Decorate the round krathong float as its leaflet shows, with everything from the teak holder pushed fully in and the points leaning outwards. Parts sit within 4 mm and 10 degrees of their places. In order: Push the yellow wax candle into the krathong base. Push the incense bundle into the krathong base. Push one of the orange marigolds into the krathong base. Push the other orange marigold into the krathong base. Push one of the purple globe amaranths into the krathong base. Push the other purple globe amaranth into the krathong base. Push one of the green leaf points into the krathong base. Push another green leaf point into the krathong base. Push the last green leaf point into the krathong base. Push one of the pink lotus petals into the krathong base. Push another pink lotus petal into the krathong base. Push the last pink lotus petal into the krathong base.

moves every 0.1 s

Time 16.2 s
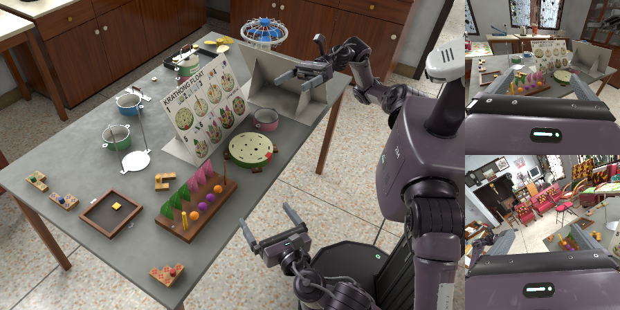C545 R541646475421507439445535576110e634698545 L519675381459507591591499541110e611711310

R501499500 L501499500
R501498500 L501498500
R502495500e500496500 L501495500e499495500
R502491500e500492499 L501491500e500490500
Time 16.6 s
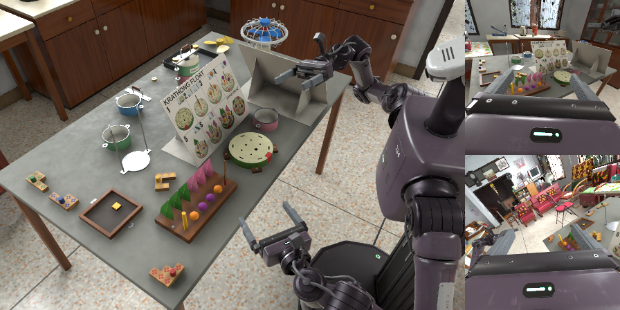C545 R541644475421507439445536576110e633697545 L519674381459507591591499541110e610711310

R502487500e500487499 L502487500e500486500
R501483500e500483500 L502483500e500483500
R501479500e500479501 L501479500e499479499
R501475500e499476502 L501475500e498478499
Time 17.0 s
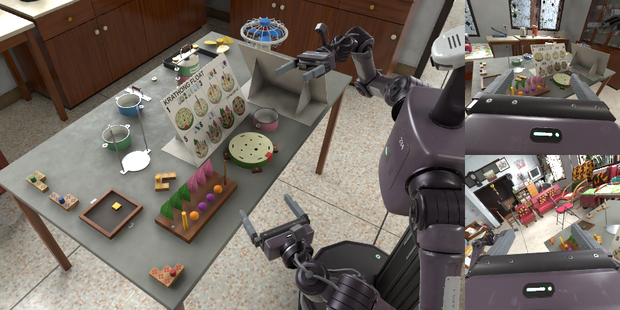C545 R541636475421507439445535576110e633690545 L519666381459507591591499541110e610703310

R502474500e499474503 L501474500e497477499
R502476501e500476502 L501475500e498478499
R501478501e500479500 L501478500e499479499
R501479500e500480500 L502479500e500479500
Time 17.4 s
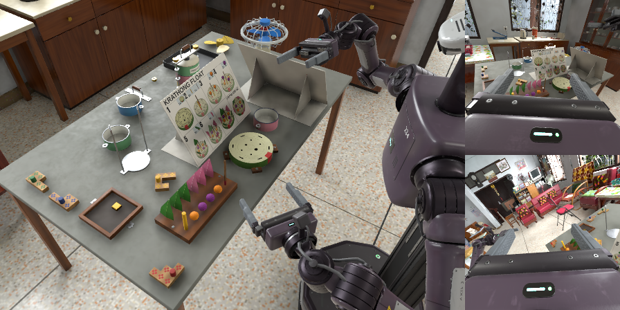C545 R541625475421507439445535576110e633679546 L519655381459507591591499541110e610693310

R501479500e500480500 L502479500e500479500
R501479500e500480500 L501479500e499479500
R502478500e500479500 L501478500e499478499
R502478500e500478501 L501478500e499478499
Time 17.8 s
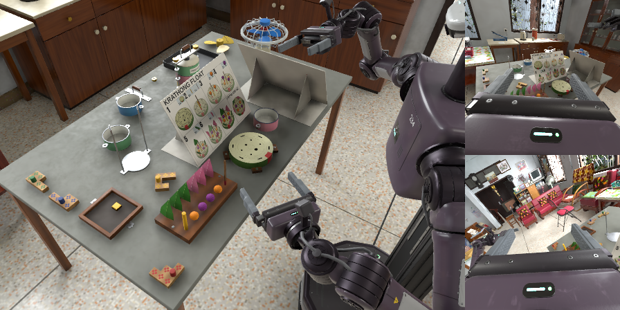C545 R541616475421507439445535576110e633670546 L519646381459507591591499541110e610684310

R501480500e500480500 L502479500e499480500
R501481500e500481499 L502480500e500480500
R501479500e500480500 L501479500e499479500
R502478500e500478501 L501478500e499478499
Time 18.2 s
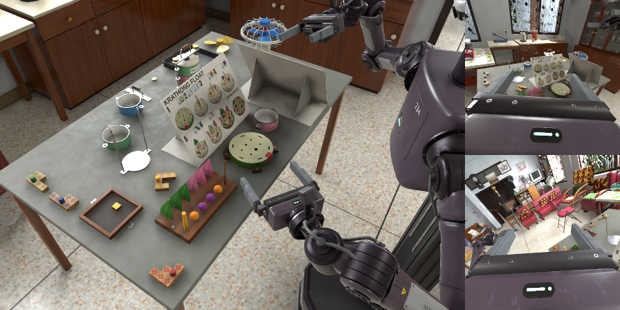C545 R541607475421507439445535576110e633661546 L519637381459507591591499541110e610675310

R502479501e500480500 L501479500e499479499
R502481500e500482499 L502481500e500480500
R501480500e500481500 L501480500e500480500
R501479500e500479500 L501479500e499479500
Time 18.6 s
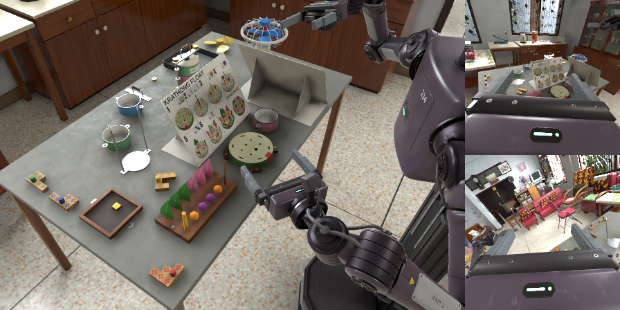C545 R541598475421507439445535576110e633652546 L519628381459507591591499541110e610666310

R502478500e500478501 L501478500e499478500
R502479500e500479500 L502479500e499479500
R502479500e500480500 L502479500e499479499
R502479500e500480500 L501479500e499479499
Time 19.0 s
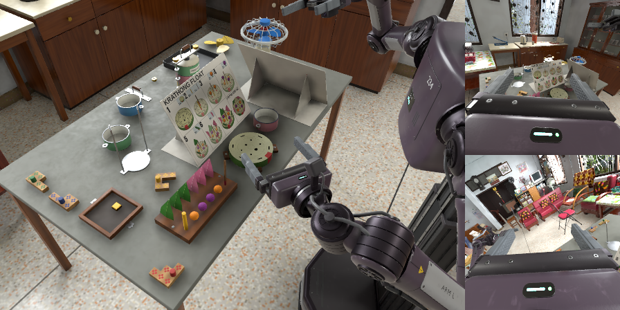C545 R541589475421507439445535576110e633642546 L519619381459507591591499541110e610657310

R501479500e500479500 L501479500e499479500
R501479500e500479500 L502478500e499479500
R502479501e500480500 L502479500e500479499
R502482501e501483499 L502482500e500480500
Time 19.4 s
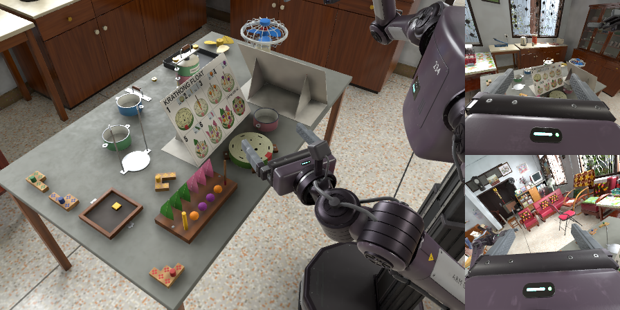C545 R541581475421507439445535576110e633633546 L519611381459507591591499541110e610648310

R502486500e502487497 L501486500e502482501
R502490500e501491498 L501491500e501487501
L501495500e500494500
R501498500
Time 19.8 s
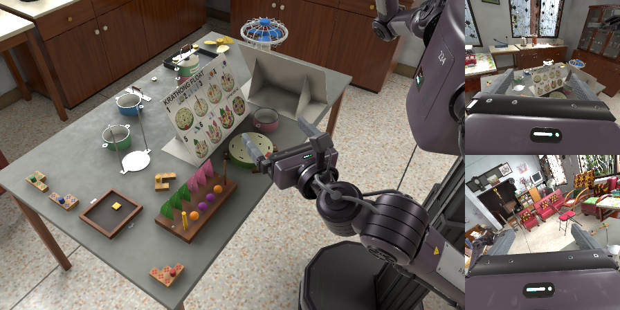C545 R541577475421507439445535576110e634629545 L519606381459507591591499541110e611642310

hold
hold
hold
B501501500
B506505500
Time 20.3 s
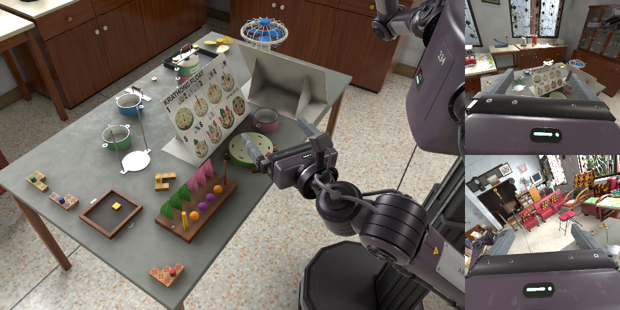C545 R541577475421507439445535576110e633629545 L519606381459507591591499541110e610642310

B514512500
R498500498 B524521501
B532528501
B539534501
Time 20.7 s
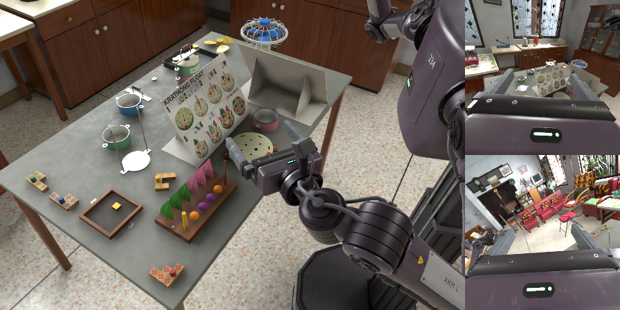C545 R531576469421507439445535576110e622629539 L509606375459507591591500541110e600642304

B544538502
B546541502
B547541501
B546540501
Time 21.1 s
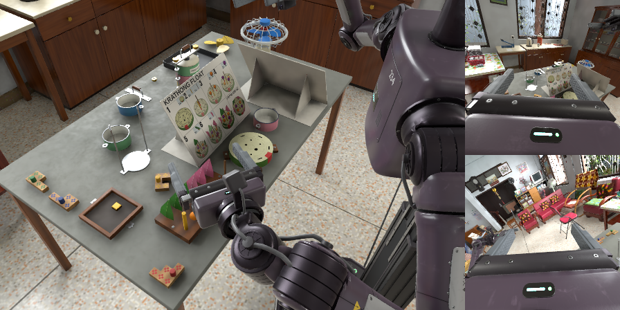C545 R509577456421507439445536575110e598629525 L487607362459507591591499541110e577642290

B542537502
B537532502
B530526501
B522520500
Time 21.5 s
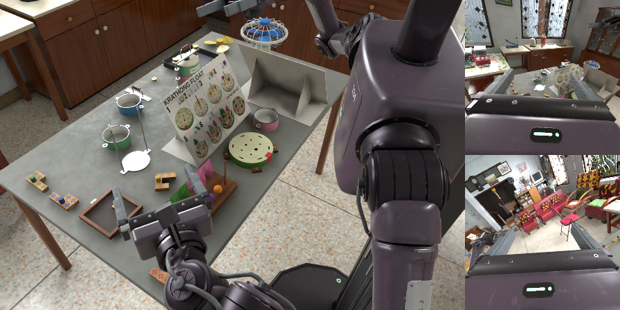C545 R486577442422508438444535575110e579629513 L465607347458507591591499542110e559642279

B513512500
hold
L505498503
hold
